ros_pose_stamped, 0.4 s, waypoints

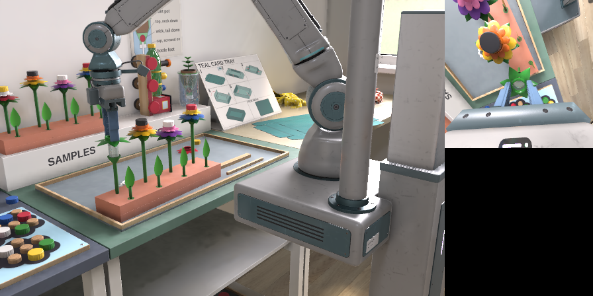R 459 323 980, -1 -1 -100, -95 31 0, 33. Base. Camera -443 908 1267, 65 -70 -30, -74 -68 -1
pose: {position: {x: 0.4589, y: 0.3225, z: 0.9803}, orientation: {x: 0.586, y: -0.810, z: 0.002, w: 0.005}}
gripper: {position: 0.0330}
base: {forward: 0.0000, left: 0.0000, turn_left: 0.000}

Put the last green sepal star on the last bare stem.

pose: {position: {x: 0.4585, y: 0.3229, z: 0.9595}, orientation: {x: 0.586, y: -0.810, z: 0.002, w: 0.004}}
gripper: {position: 0.0303}
base: {forward: -0.0002, left: 0.0000, turn_left: 0.000}
